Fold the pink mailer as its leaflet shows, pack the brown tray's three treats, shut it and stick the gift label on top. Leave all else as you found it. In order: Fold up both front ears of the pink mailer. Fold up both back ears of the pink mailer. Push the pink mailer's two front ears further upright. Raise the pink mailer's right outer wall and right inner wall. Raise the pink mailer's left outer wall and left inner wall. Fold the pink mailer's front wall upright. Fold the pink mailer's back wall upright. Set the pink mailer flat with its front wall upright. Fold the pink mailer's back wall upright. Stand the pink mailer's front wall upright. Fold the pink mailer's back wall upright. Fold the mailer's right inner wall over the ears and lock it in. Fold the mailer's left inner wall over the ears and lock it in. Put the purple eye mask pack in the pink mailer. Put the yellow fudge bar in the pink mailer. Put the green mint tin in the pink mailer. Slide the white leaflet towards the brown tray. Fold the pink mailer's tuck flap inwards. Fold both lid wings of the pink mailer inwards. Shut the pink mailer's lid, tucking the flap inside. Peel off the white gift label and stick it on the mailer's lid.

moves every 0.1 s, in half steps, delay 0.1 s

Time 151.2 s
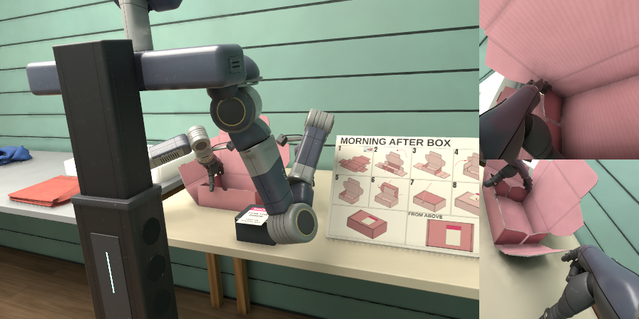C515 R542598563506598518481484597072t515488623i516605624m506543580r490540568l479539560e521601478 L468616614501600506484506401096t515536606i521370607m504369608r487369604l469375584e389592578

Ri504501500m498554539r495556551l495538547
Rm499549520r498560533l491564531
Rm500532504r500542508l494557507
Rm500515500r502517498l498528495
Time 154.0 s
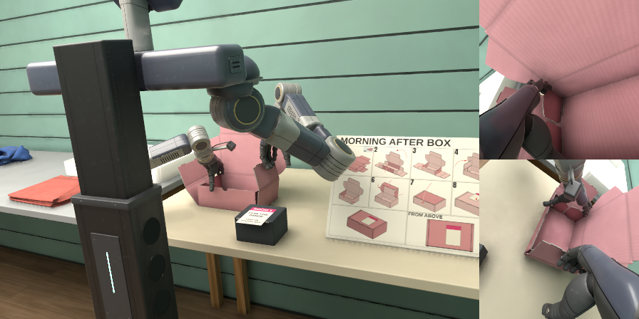C515 R522592582524596483429529564070t515504624i521589625m504589625r488590622l473591608e553573512 L469616615501600506484506401096t515537606i521370607m504369608r487369604l469375584e389592578

R481496524487482489500m501500500
R479500523491486492500 Lm500515508
R480504520491488492500
R480506520493488490500
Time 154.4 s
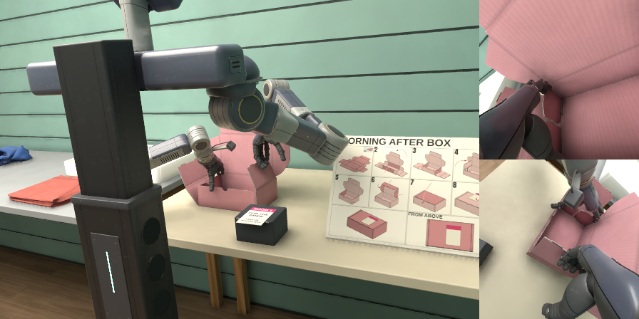C515 R518591587534592478424540551070t515504624i521589625m504589625r488590622l473591608e552566523 L469616615501600506484506401096t515537606i521370607m504369608r487369604l469375584e389592578

R480508520495490494500
R480510517498494497500
R481514514499498498500
R485514511m499502499
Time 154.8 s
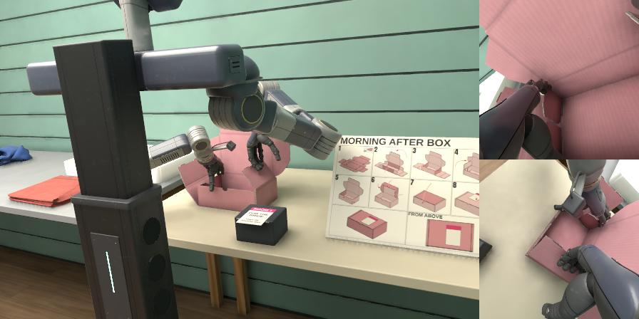C515 R515593590539589477423545545069t515504624i521589625m505588625r488590622l473591608e549563530 L469616615501600506484506401096t515537606i521370607m504369608r487369604l469375584e389592578

R492508506
hold
Rm499503500
Rm500504500
R498506504501500504500
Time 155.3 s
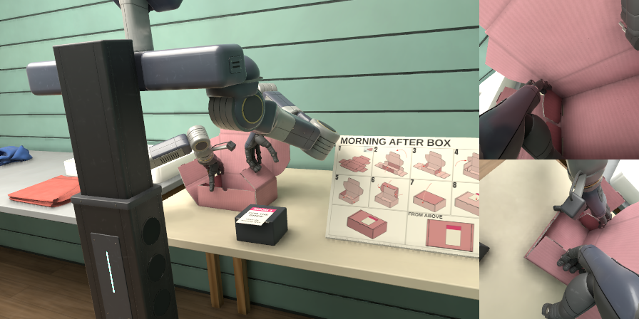C515 R513594591539589477423545545069t515504624i521589625m504588625r488590622l473591608e548564531 L469616615501600506484506401096t515537606i521370607m504369608r487369604l469375584e389591578

R492516506504500509500
R488524507509500516500m500504501 L496526498
R488526501514500522500e504534462 Lt502493505
R489524495515500527500 Lm501515508
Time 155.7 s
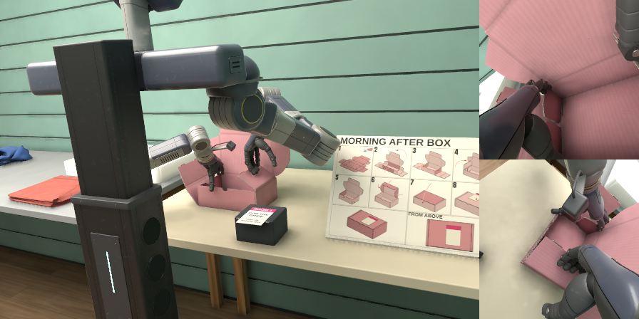C515 R511599591529594483419533548070t515504624i521589625m504590625r488590622l473591608e548569526 L469616615501600506484506401096t515537606i521370607m504369608r487369604l469375584e389592578

R491522492516500528500 L495524496
R492522489517500530500m500502500
R493522488517500530500 Lt502494505m500515508
R492522489517498530500
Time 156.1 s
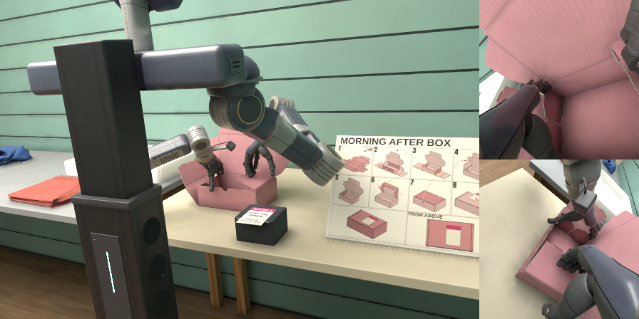C515 R509603590510599494414511551070t515504624i521588626m504590625r488590622l473591608e547577517 L468616614501600506484506401096t515536606i521370607m505370608r487369604l469375584e389592578

R493524490517498530500
R491524492517500530500i501502500m501501500
R492526493517500530500 Lt501494504
R494526495517500530500i500501500
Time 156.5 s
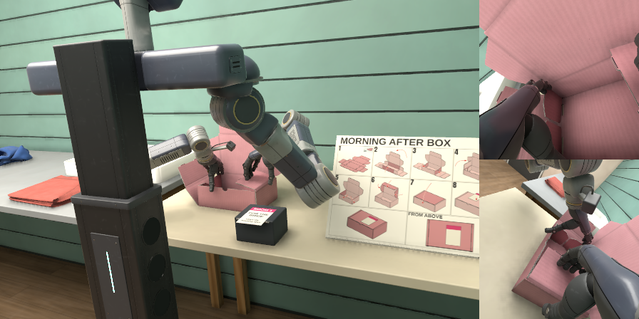C515 R506608588484598510415481550071t515504624i521590626m504590625r488590622l473591608e539590503 L468616614501600506484506401096t515536606i521370607m505370608r487369604l469375584e389592578

R494528495517500530500i500499500 Lm499515507
R491530494513500525500t500502500i499500500m500500501r500498500l500499500
R489536495t500508500i500496500m500498500 Lt501495504
R490534500501498502500t500516500i500493500m500495500e491506492
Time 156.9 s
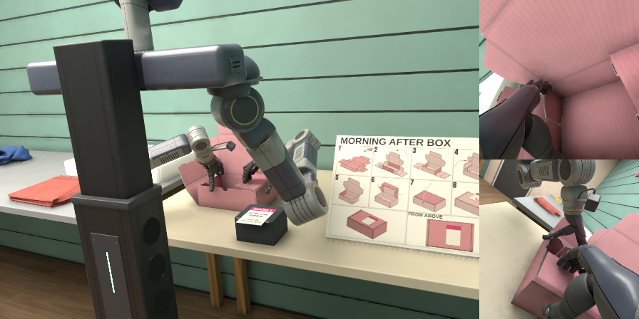C515 R504612587468593520421462547070t516505624i521590626m504591625r488589622l473590609e532596497 L468616614501600506484506401096t515536606i521370607m504371608r487369604l469375584e389592578

R494520502t500519499i500490500m500493499 Lm500513507
Rt499494500i500501500m500498500l500499501 Lm500512507
Rt499489500
Rt499487500l500500501
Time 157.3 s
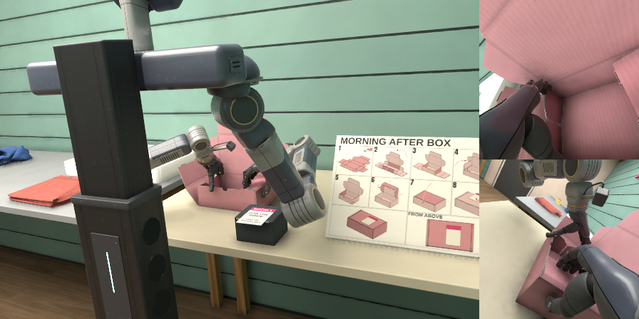C515 R503615587467592520420462547063t515510625i521587625m504587625r488589622l473590609e531597496 L468616614501600506484506401096t515536606i521370607m504371608r487369604l469375584e389592578

Rt500495500i500502500 L496524498m500511507
R500504503498500497500t501500500i500501500r500496500l500496500
R498512504493500490500t501509500i500496500m500498500r500494500l500495500
R495518506490500483500l499497500 L496524498m500510507
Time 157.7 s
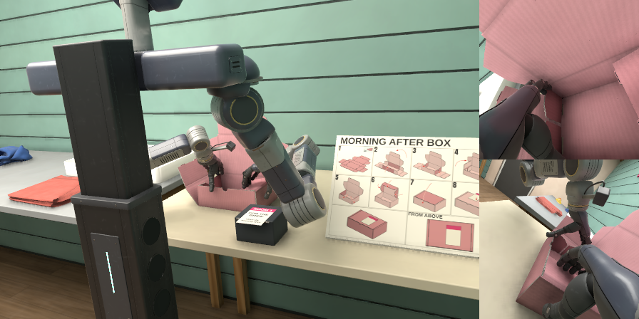C515 R503616587469593519420464547069t515505625i521589625m504588625r488587622l473586610e531597496 L468616614501600506484506401096t515536606i521370607m504371608r487369604l469375584e389592578

R495522506487500479500l499501499
R497522502486500478500t500505500i500495500m500496500r500496500l499500498
R501522502484500475500t500505500i500495500m500496500r500496500l499499498 L497518500491498502500
R504524499484500472500i500495500m500495500r500496500 L499512498494500502500m499511507
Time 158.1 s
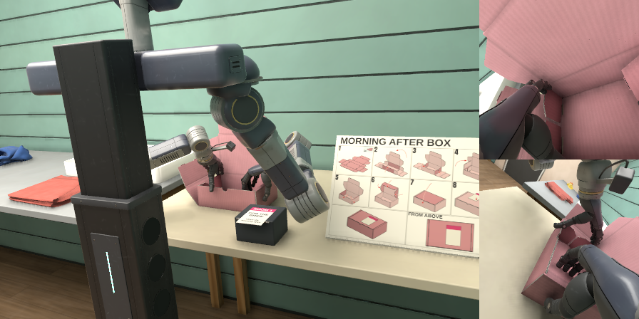C515 R503620587484598510415481550056t515514625i521584625m504584625r488581622l473581611e533595499 L468616614501600506484506401096t515536606i521370607m504370609r487369604l469375584e389592578

R506522498484500472500t500504499i500495500m500495500r500496500l500498499 L499506498497500500500
R509516496485500479500t500504499i500495500m500495500r500495500l500497500 L500504497497500500500m500510505
R512508493487500502500t500504499i500495500m500496500r500495500l500496500 L499504496498500501500m500508503
R514502492487502522500t500504500i500495500m500496500r500499500l500496500 Lm501506502
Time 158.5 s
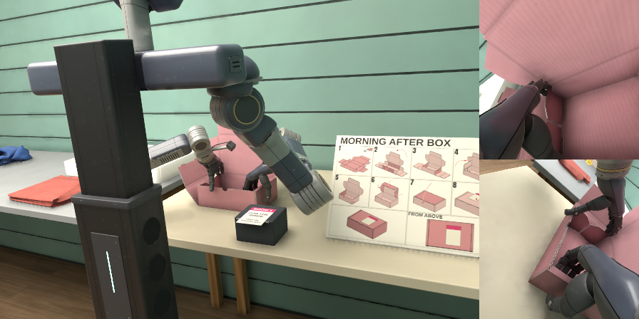C515 R505624586500600498414501550045t516519624i521578625m504579625r488576622l473578609e537592503 L469616614501600507484507402096t515536607i521370607m503373612r487369604l469375584e389592578

R514500495481502524500t500504500i500495500m500496500r500499500l500496500
R507500500473500517500t500504500l500497500 Lt502496503m501502501
R502502503467498512500t500505499i500495499m500495499l500497500 Lm501501500
R502502506466496508500t500506499i500494499l500497500 Lt502497502m501500500
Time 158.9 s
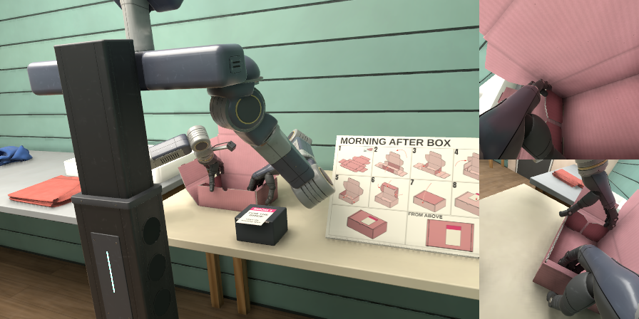C515 R507625585484596477414497551035t516524624i521574625m504575625r488576622l472573609e540587511 L469616614500600507484507402096t515535607i521370607m504374611r487369604l469375584e389592578

R501502504466496508500t500506499i500494499m500495500r500498500l500497500 Lt501498502m501500500
R501502504470498510500t500506499i500495499m500496500l500497500 Lm500501500
R501502502482500506500t500506499i500495499m500495500r500498500l500497500 Lm500501500
Rt500507499i500494500m500495500r500498500l500497500 Lt501498501
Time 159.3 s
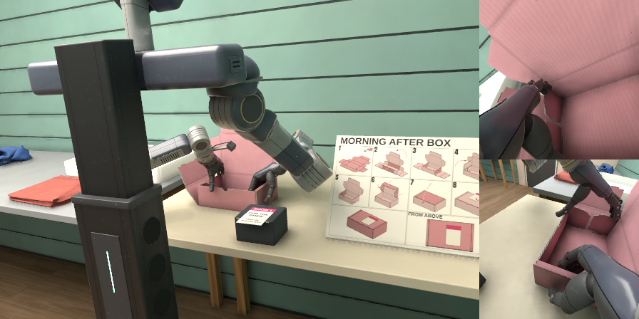C515 R507625586479588458413503549024t516531622i521569624m504571625r488574622l472570609e540582520 L469616614500600507483507402096t515536607i521370607m504371609r487369604l469375584e389592578

Rt500506499i500494500l500497500 Lm500502500
Rt500507498i500493499m500495499r500498499l500496500
Rt501509498i500493499m500494499r500498499l500496500 Lm499502501
Rt501510497i500493498m500494499l500496500
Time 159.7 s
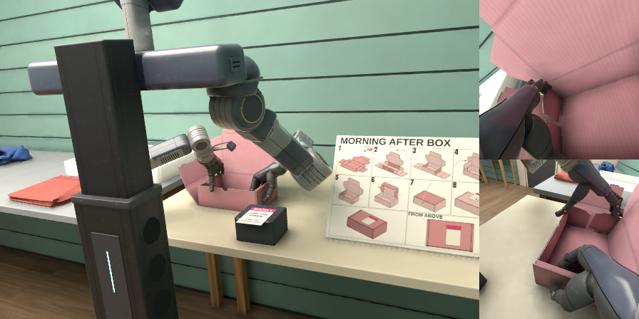C515 R507625586479588458413503549014t516535622i521563625m504566625r488571621l472565609e540582521 L469616614500600507483507402096t515536607i521370607m504370608r487369604l469375584e389592578

Rt501511497i500493498
Rt501513496i499493498m500496499r500499500l500497500 Lt501499501
Rt501514495i499493498
Rt501515494i499493498m500497499l500498500
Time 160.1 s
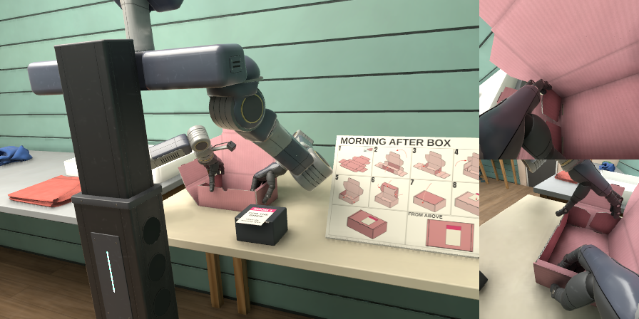C515 R508625585480588458413504549008t516537622i520560624m504561624r488570621l472562609e540582521 L469616614500600507483507402096t515536607i521370607m503370608r487369604l469375584e389592578

R497500500t502516494i500493498m500497500r500499500 Lt502499501
Rt502517493i500493498m500496499l500499500 Lm501502501
Rt502518493i500492498m500496499r500498500l500499500
Rt502519492i500491497m501495498l500498500
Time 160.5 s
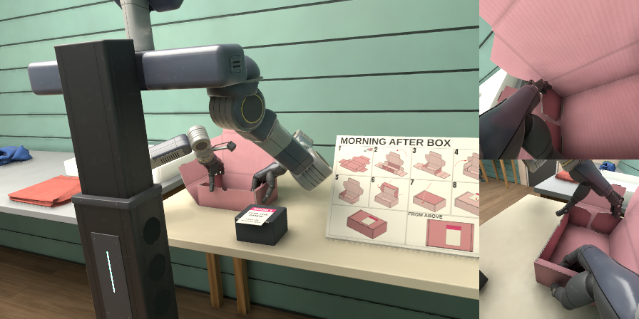C515 R508625585480588458413504549005t516539622i521558624m504559624r488569621l472561609e540582521 L469616614500600507483507402096t515536606i521370607m504369608r487369604l469375584e389592578

R497502500
R497508500497502502500t501516494i500492498m500496499r500499500l501498500 Lm500503502
R497512500495502504500t501514495i500494498m500497499
R499518498495502504500t501512496i499495499m500498500
R499522498494500505500t500511497i499496499m500499500 Lm500499499
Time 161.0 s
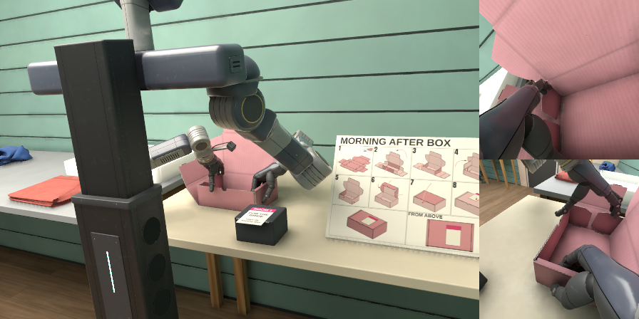C515 R507625586479588457413503549005t516538622i521558624m504558624r488567621l473558609e540581522 L469616614500600506483506402096t515536606i521370607m504372609r487369604l469375584e389592578

R500528497t500510497i499495499e498496511 Lt502499501m500498499
R500530497491502504500i500495498
R502534496488504504500t499510496
R502536496486502505500i500496498
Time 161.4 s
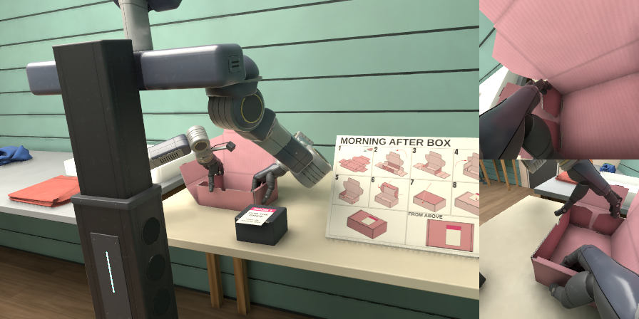C515 R507626586479588458412502548006t518537623i521557624m504558624r488567621l473558609e540580523 L468616613500600506484506402096t515536606i521370607m504370609r487369604l469375584e389592578

Rt499510497 Lt501499500
Rt499509497
hold
Ri500497499
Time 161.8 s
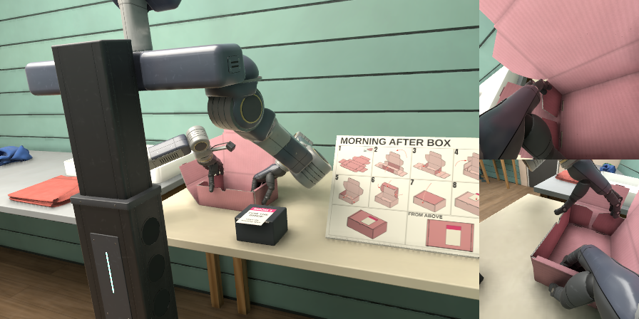C515 R507626587480589459412502548006t518537623i521557624m504558624r488567621l473558609e540581522 L468616613500600507484506402096t516536606i521370607m504370609r487369604l469375584e389592578

hold
L501496504
R501526494488504504500 L500464503500500500500
R500522497496504501500t498510497i500496499m500499500l500499500 L497432502500504500500t499497504i500504504m500504504r500504504l501503504
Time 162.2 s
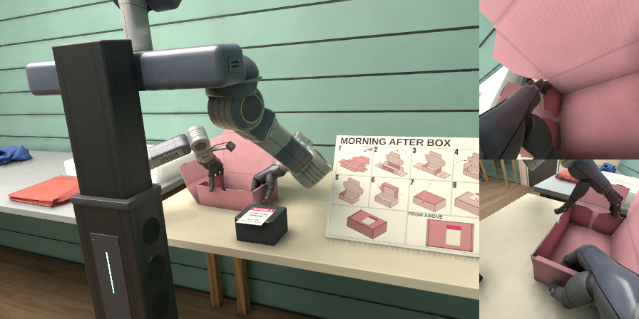C515 R507627587480589459412502548006t518537623i521557624m504558624r488567621l473558609e540581522 L468616614500600506484506402096t516536606i521370607m504370609r487369604l469375584e389592578

R500518497499502498500 L484428502499518498500t499490509i500512510m500512510r500512510l502509510e485478523
R499512498500500497500 L470442502499528498500t499489509i500512510m500512510r500512510e457482509
R499510498499500498500r499501501 L461458501502534499500t500491507i500514510m500513509r500513509l502510510e442490493
L460472500502536499500t500494504i500514509m500513508r500513508l501511509e439496481
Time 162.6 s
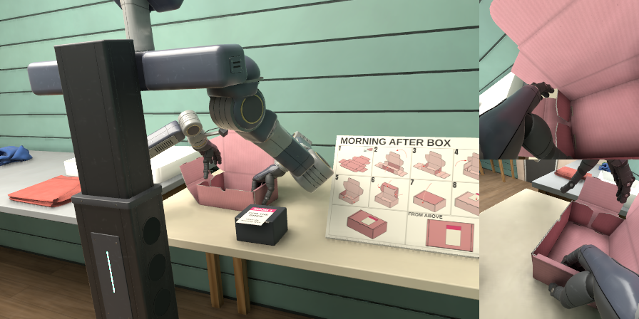C515 R507627587483592464413503549006t518537623i521557624m504558624r489567620l473557609e540582520 L464601614502600506469506405096t515526615i521381616m504381618r487380614l471383593e383587581

L460480500500536497500t500496502i500509505m500508504r500512507l500511508e438496476
L460482502500536497500t500496502i500507504m500506503r500505503l500504503
L461482504500536497500t500495503m500503502r500503502l500503502
L464482504500536497500t500493504
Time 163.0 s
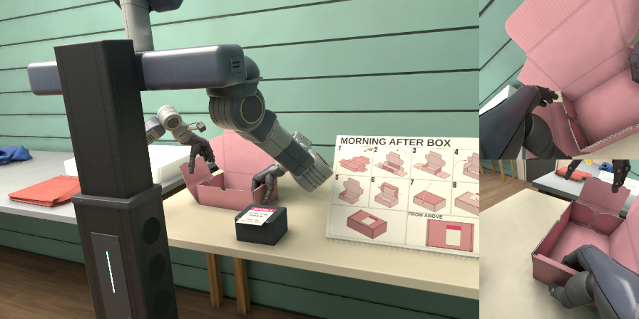C515 R507627587483592464413503549006t518537623i521557624m504558624r488566620l473557609e540582520 L455596615505600506445508417096t515520619i521393623m504392624r487392621l472394601e370586575

L465484506502536499500t500498501i500503501m500501500
L464488509500536500500t500487503i500508503m500505501
L465490510499536498500t500497501i500499500m500501500
L468490514500536497500t500499501i500498499m500499500
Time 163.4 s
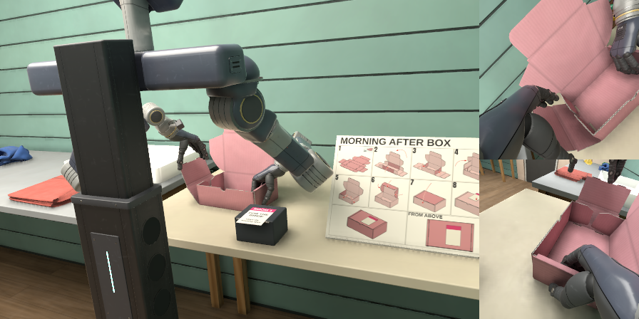C515 R507627587483592464413503549006t518537623i521557624m504558624r488566620l473557609e540582520 L448593616508600504424509435096t515510623i521398625m504395626r487393622l472395602e360583571

L470494517500536497500
L473496517502538499500e477476502
L474496519502538499500i500499500e480476507
L474498522500536497500e488480511
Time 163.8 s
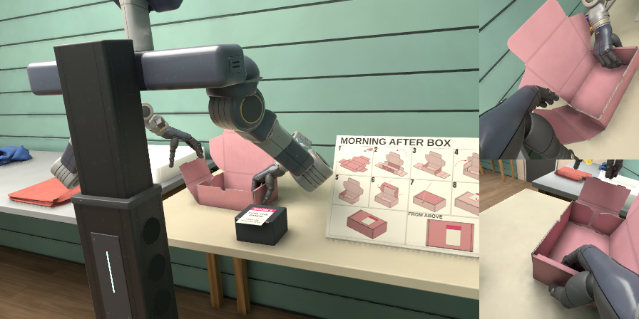C515 R507627587483592464413503549006t518537623i521557624m504558624r488566620l473557609e540582520 L441592620511599503410511459096t515513623i521395624m504393625r487393622l472395602e355579571

L475500523499536498500
L476500525502536499500
L476500525502536499500
L479502525500536497500
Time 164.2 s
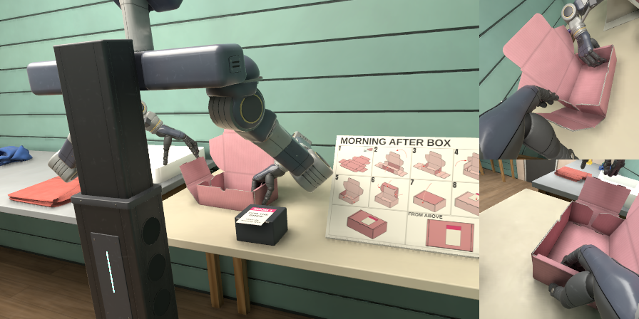C515 R507627587483592464413503549006t518537623i521557624m504558624r488566620l473557609e540582520 L437592625512599500403512481096t515513623i521394624m504393625r487393622l472395602e355576574

L480502527500536497500
L480504530502536499500
L480504530502536499500
L481504531502536499500
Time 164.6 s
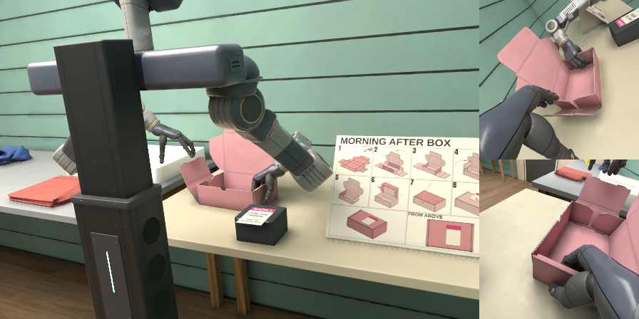C515 R507627587483592464413503549006t518537623i521557624m504558624r488566620l473557609e540582520 L432592631514599497401514509096t515513623i521394624m504393625r487393622l472395602e357572580

L482506533502536499500e520462545
L482506533502536499500
L482506533502536499500
L485506531502534499500
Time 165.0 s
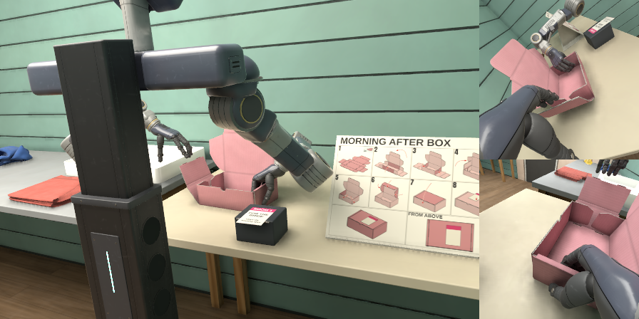C515 R507627587483592464413503549006t518537623i521557624m504558624r488566620l473557609e540582520 L427593639514599494409515538096t515513623i521394624m504393625r487393622l472395602e363563592

L491504519500522500500
hold
hold
hold
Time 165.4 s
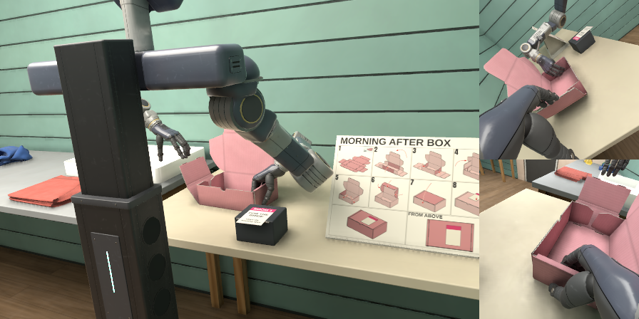C515 R507627587483592464413503549006t518537623i521557624m504558624r488566620l473557609e540582520 L426594642514599492415516550096t515513623i521394624m504393625r487393622l472395602e367560595

hold
hold
L502500499
Rt499510497
Rr500501501
Rt499510496 L502498499
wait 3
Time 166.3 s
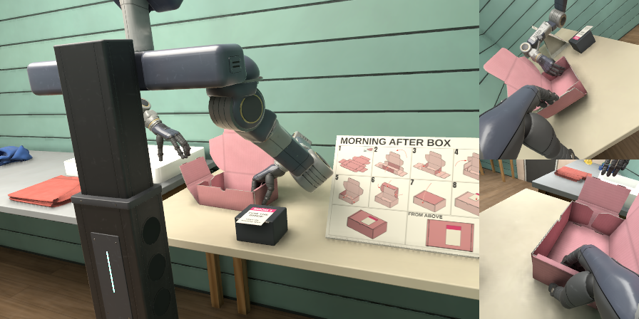C515 R507627587483592464413503549006t519537623i521557624m504557624r488566620l473557609e540582520 L426594642513599492415515550096t515513623i521394624m504393625r487393622l472395602e367560595

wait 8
L506502515500504500500t500492501i500508501m500509500r500509500l500506503
L511506529500508500500t500488501i500512501m500512500r500512500l500509505
L511518522499506498500t500485501i500513501m500512500r500511500
L505534506498502497500t500494500i500504500m500505500r500509500l501506503
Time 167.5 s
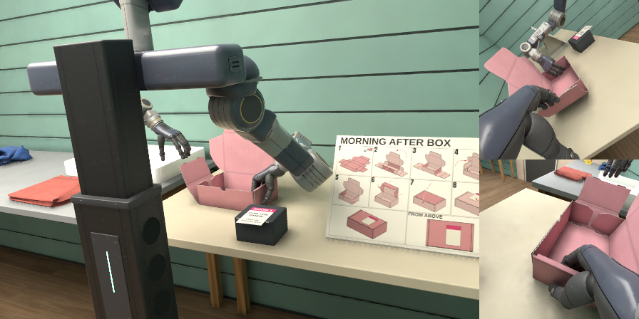C515 R507627587483592464413503549006t519537623i521557624m504557624r489566620l473557609e540582520 L427595646513599491417516553085t515503624i521404625m504403625r487403622l472402606e372558599

R499510496 L500542497499500496500t500495500i500505500m500505500r500504500
L502542496499500496500t500496500i500501500m500501500r500504500l500504502
L503540498498500497500t500486500i500506500m500503500
L506536495t500496500i500501500m500501500
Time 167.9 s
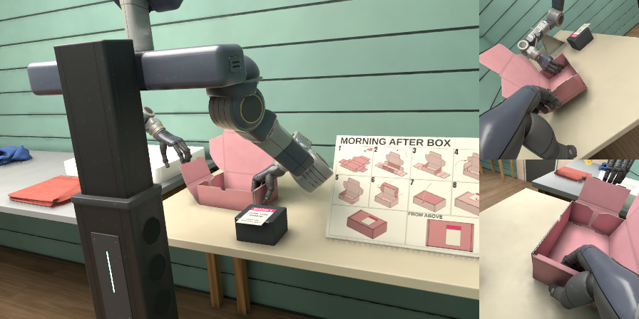C515 R507627587483592464413503549006t519537623i521557624m504557624r488566620l473557609e540582519 L428604646516598490417519553072t515496624i521409626m504408625r487409622l472407608e374562598

L519510486t500502500m500503500e499504498
L535482477502500503500
L541470472506500508500
L543468471508500511500t500502500
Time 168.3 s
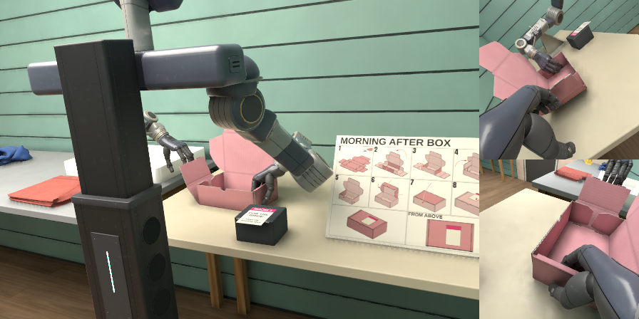C515 R507627587483592464413503549006t519537623i521557624m504557624r488566620l473557609e540582519 L432605644516598490417519553068t515494624i521411626m504410625r487410622l472408608e373563597

L543468471510500517500
L541470472514500522500
L541472472516500525500
L541474472517500527500e510468517
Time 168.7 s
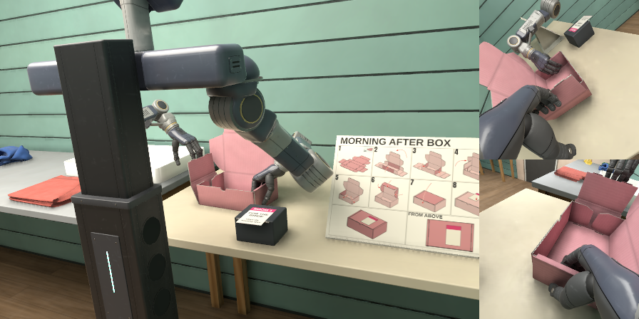C515 R507627587483592464413503549006t519537623i521557624m504557624r488566620l473557609e540582519 L441599638503600498416504554070t515495624i521411626m504411625r487410622l472408608e373561598

L541478472519500529500
L538480474519500529500
Rt498510497 L538484474519500529500
L537488476516500525500
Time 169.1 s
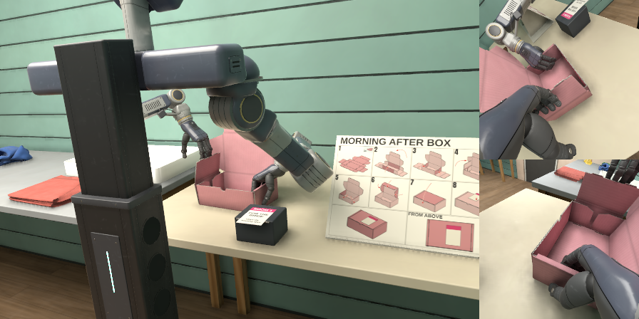C515 R507627587483592464413503549006t519537623i521557624m504557624r488566620l473557609e540582519 L449594633482598512418478553070t515496624i521411626m504411625r487410622l472408608e377554602

L532494479513500518500
L525500484509500513500m499499500
L523502483508500511500
L523504483507500510500
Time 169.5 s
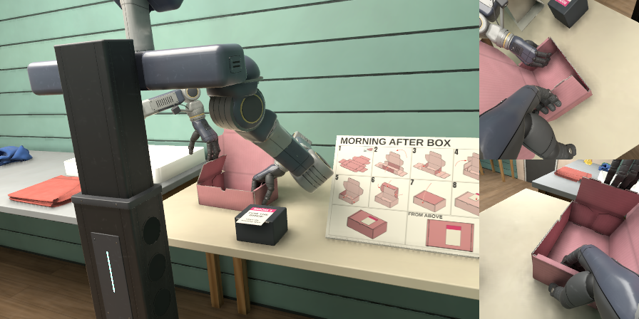C515 R507627587483592464413503549006t519537623i521557624m504557624r488566620l473557609e540582520 L455592629467592521422461549070t515496624i521411626m504411625r487410622l472408608e384550605

L522508486503500508500
L518512487501502504500e521496505
L511510492m500498500e510496503
hold
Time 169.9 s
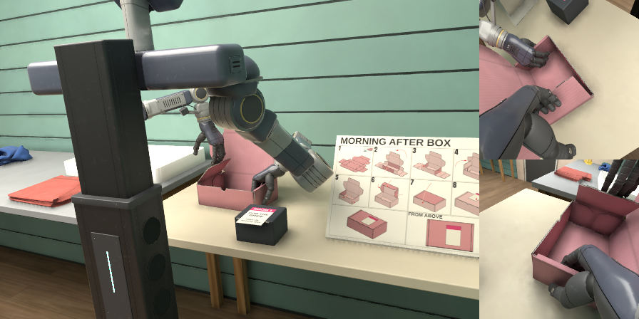C515 R507627587483592464413503549006t518537623i521557624m504557624r488566620l473557609e540583519 L459594626461589525425454548069t515496624i521411626m503412625r487410622l472408608e390548607

hold
Lm501497500
L500502497
L504510495495500494500
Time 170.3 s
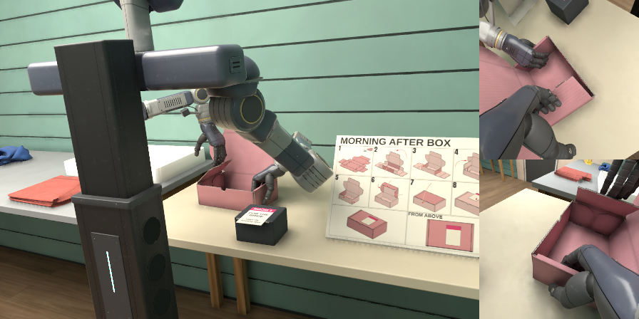C515 R507627587483592464413503549006t518537623i521557624m504557624r488566620l473557609e540583519 L460595626462589525425455548070t515496624i521411626m504411625r487410622l472408608e390548607

L508520491491500487500
L505524489487500479500
L501524487485500476500
L495522486483500473500m500497499
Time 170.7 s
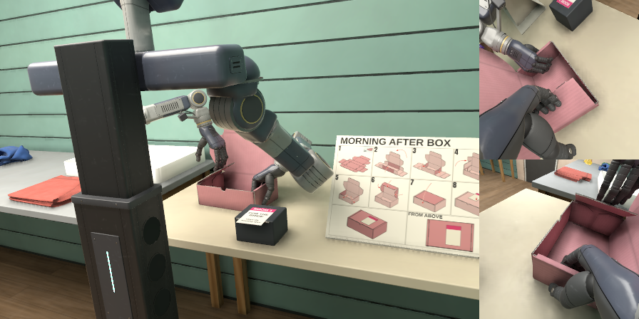C515 R507627587483592464413503549006t518537623i521557624m504557624r488566620l473557609e540583519 L461599624472594518421467551070t515496624i521411626m504411625r487410622l472408608e387553605

L491520487481500471500
L491520487480500470500
L492522489480500470500
L495522489481500471500i500497500m500501501e479542468
